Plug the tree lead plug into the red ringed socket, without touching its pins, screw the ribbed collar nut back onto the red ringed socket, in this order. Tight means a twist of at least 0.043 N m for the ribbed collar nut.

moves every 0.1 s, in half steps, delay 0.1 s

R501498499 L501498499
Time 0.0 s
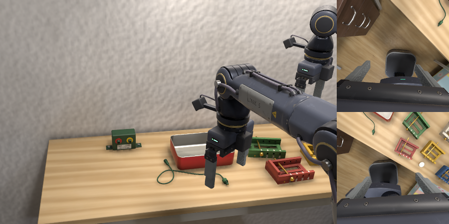C528 R598624491500600500569500572110e671574462 L536641432500600500569500572110e565573359

B502503496
B507509487
B515518473
B524527459
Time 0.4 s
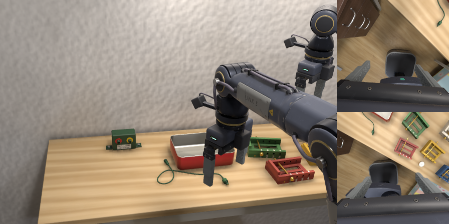C528 R599624492500600500571500570110e670574462 L535641434500600500571500570110e563573360

B531535447
B537541437
B541546429
B544549425
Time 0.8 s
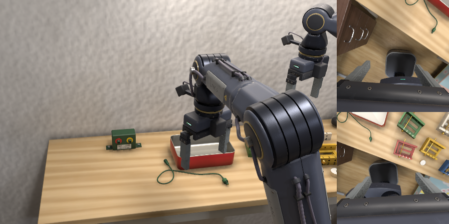C528 R595624496500600500581500558110e662574456 L523641449500600500581500558110e542573370

B547551421
B546550423
B545549424
B540544431
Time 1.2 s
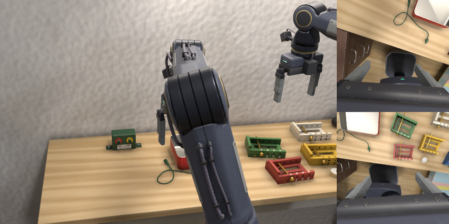C528 R592624502500600500592500539110e649574448 L511641472500600500592500539110e513573391

B536540438
B530534448
B522526461
B515517474
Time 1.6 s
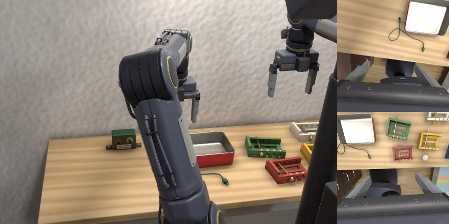C528 R591624507500600500597500523110e637574444 L506641491500600500597500523110e493573413

B507508488
hold
hold
hold
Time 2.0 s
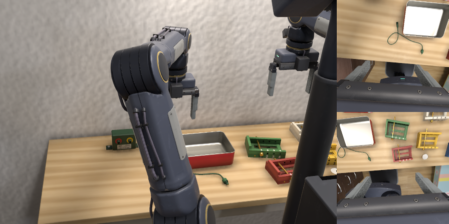C528 R591624508500600500598500520110e634574443 L506641495500600500598500520110e488573419

hold
hold
hold
hold
L514510502500530500460
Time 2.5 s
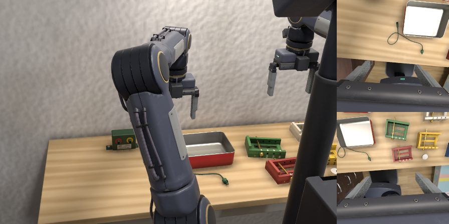C528 R591624508500600500598500520110e634574444 L506641495500600500598500520110e489573419

L530522504500560500460
L535530507500576500460
L537528508500578500460
L535528507500576500460
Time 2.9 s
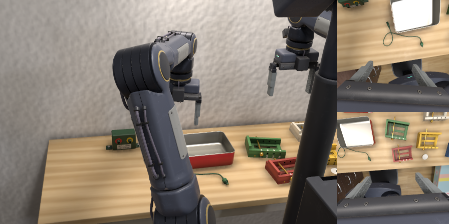C528 R591624508500600500598500520110e634574444 L511645496500600500599500485089e489574422

L538528506500578500460
L536528505500578500468
L535528507502578500500
L535528507502576498500
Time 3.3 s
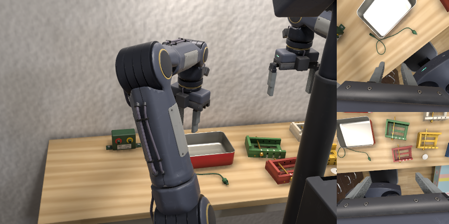C528 R591624508500600500598500520110e634574444 L518651498500600499576500435033e490575427

L537528508500578498500
L535528507500578500500
L535530507500578500500
L535530507500576500500
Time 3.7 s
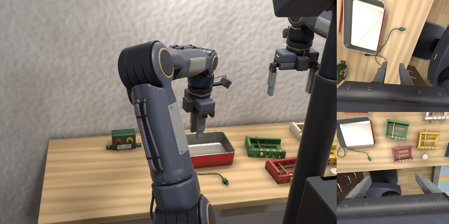C528 R591624508500600500598500520110e634574443 L526657500500600500530500405030e491577434

L533530507500576500500
L533530507502576500500
L534532505502576498500
L541542508500578498500
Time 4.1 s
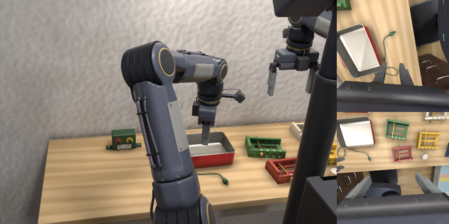C528 R591624509500600500598500520110e634574443 L533664502499600500476500403030e491580441

L547554511500578500500
L549568511500574500500
L547578509500574500500
L539574508500564498500
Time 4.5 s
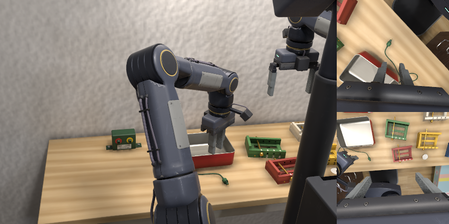C528 R591624509500600500598500520110e634574443 L542675504500600500429499430030e494585451

L530560504502550498500
L516532502502528498500
L506510499
hold
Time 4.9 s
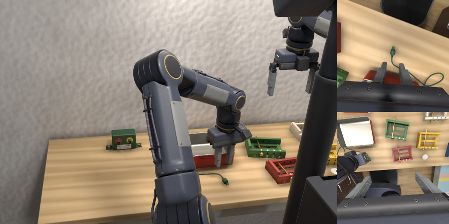C528 R591624509500600500598500520110e634574443 L548687506500600500408500460030e496592460

L498498498500500500500
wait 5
L499498496
hold
L500498498
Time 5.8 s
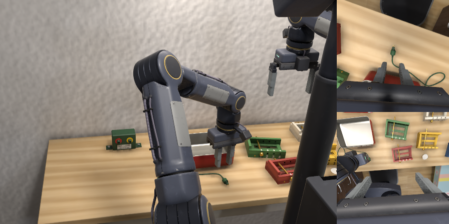C528 R591624509500600500598500520110e634574443 L548687506500600500408500461030e496592460

hold
hold
L500518500500500500496
L500538502500502500500
L500554502
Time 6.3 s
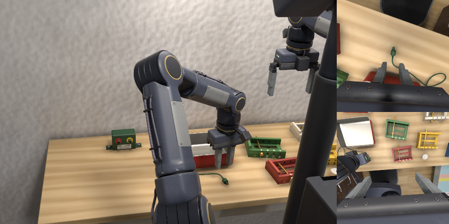C528 R591624508500600500598500520110e634574443 L548690506500600500408500461030e496592461

L502556500
L502546500
L500532498
hold
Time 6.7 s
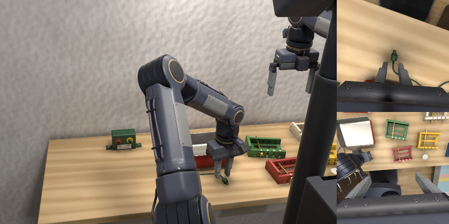C528 R591624509500600500598500520110e634574443 L549700506500600499408500461026e498597466

L498504498
hold
hold
L500498498500502500474
hold
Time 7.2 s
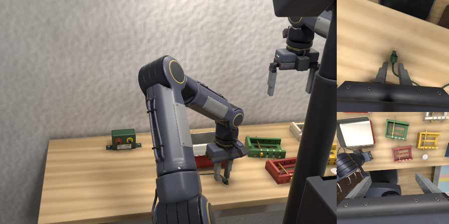C528 R591624508500600500598500520110e634574443 L549701506500600500408500461026e498597467

hold
hold
hold
hold
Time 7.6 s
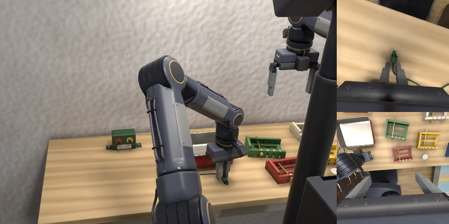C528 R591624508500600500598500520110e634574443 L549701506500600499407500462007e498597467

hold
hold
L500496500
L500484500
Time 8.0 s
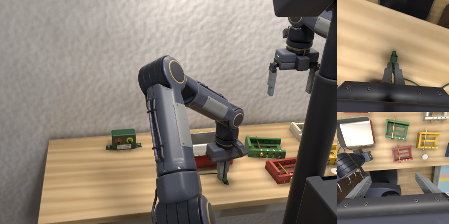C528 R591624508500600500598500520110e634574443 L549701506500600499407500462005e498597467

L498468498
L496450497
L488440496500498500500
L465444493500492500500
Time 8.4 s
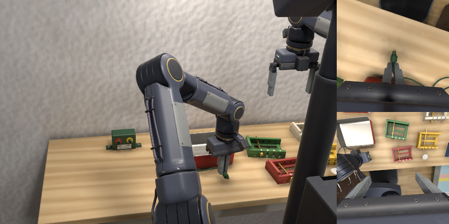C528 R591624508500600500598500520110e634574443 L548694506500600500407500462005e497595464

L441458489500482500500
L433472488500464500500
L437482489500446500500
L443490488500438500500
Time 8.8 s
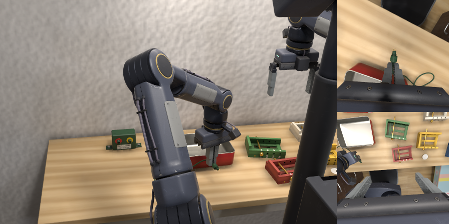C528 R591624508500600500598500520110e634574443 L537686505501600500416500445005e491589456

L441494489500438502500
L441496489500438502500
L441498489500438500500
L441498489500436500500
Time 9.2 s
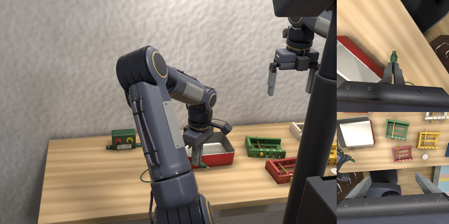C528 R591624509500600500598500520110e634574443 L525685503500600500449500414005e487585449

L441498491500438500500
L440496495500438500500
L440496497500438500500
L441496501500438502500
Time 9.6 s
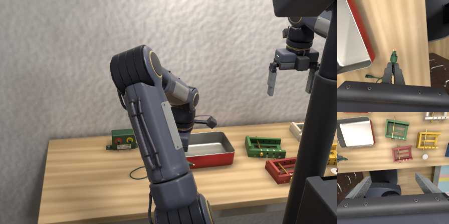C528 R591624508500600500598500520110e634574443 L513685501500600500492500400005e485583443

L443498506500438502500
L450498511500438500500
L459498514502438500500
L465496517502436500500
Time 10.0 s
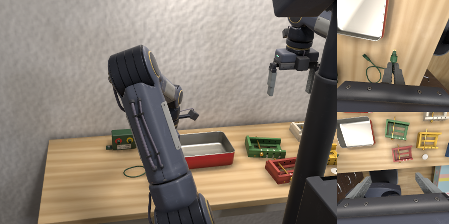C528 R591624508500600500598500520110e634574443 L502684503500600500536500407005e484582440

L471496520504436501500
L474496524504438501500
L478496527502438500500
L483498530502438498500
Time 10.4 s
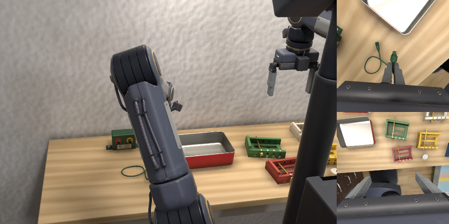C528 R591624508500600500598500520110e634574443 L496684508499600502573502432005e485582441

L487498532504436499500
L491496535504438499500
L491496533502438498500
L491496535502436498500
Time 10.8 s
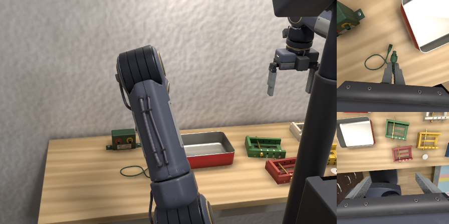C528 R591624508500600500598500520110e634574443 L493684515499600504596502471005e487584446

L491498535504438499500
L488496539504446499500
L488496541502458498500
L488496541502476498500
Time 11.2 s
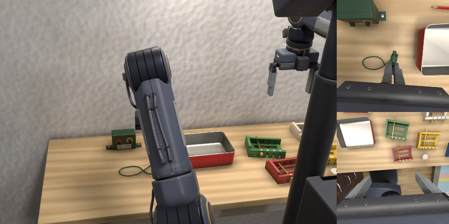C528 R591624508500600500598500520110e634574443 L491683523499600505599501512005e490586451

L490498537
L493498523
hold
hold
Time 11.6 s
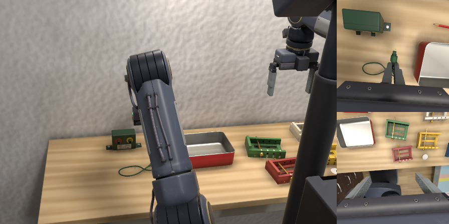C528 R591624509500600500598500520110e634574443 L489683530499600506598500519005e491589456

L503498496500500500500
hold
L500498498
hold
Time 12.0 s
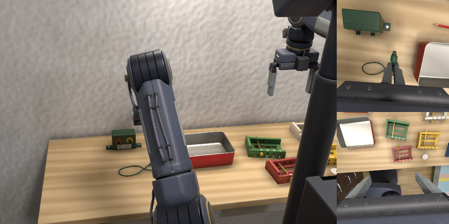C528 R591624508500600500598500520110e634574443 L489683529499600506598500519005e491589456

hold
L488504496
L475510494
L461516492500498500500
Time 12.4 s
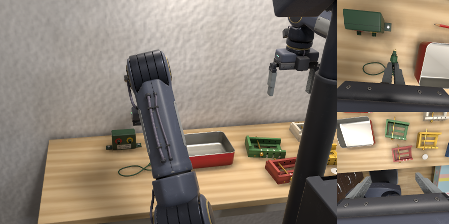C528 R591624508500600500598500520110e634574443 L487683529499600506598500519005e491589456

L453518491
L445520490
L443522490502498500500
L439524491
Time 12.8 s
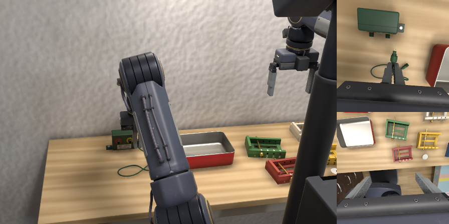C528 R591624508500600500598500520110e634574443 L477688528499600505598500520005e487591456

L443522492
L450518497
L459514502
L474508510
